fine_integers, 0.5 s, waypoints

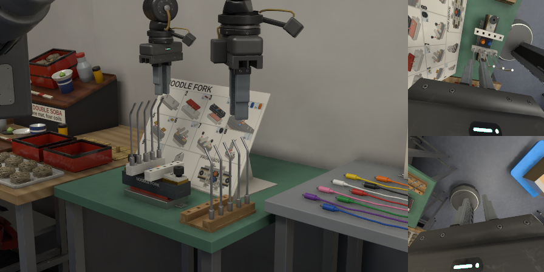R 440 -401 351, 0 0 -100, -17 -99 0, 28. L 481 214 283, 0 0 -100, -88 -47 0, 14. Base. Camera 65 -1295 549, 32 92 -24, 94 -33 0
43953,-40117,35118,-31288,2701,75,2788,48146,21355,28322,26964,-16115,71,1417,0,0,0

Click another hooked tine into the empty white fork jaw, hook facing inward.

44027,-40152,35067,-31285,2700,85,2788,50211,3038,23791,27034,-15845,-1,2024,-8,0,1
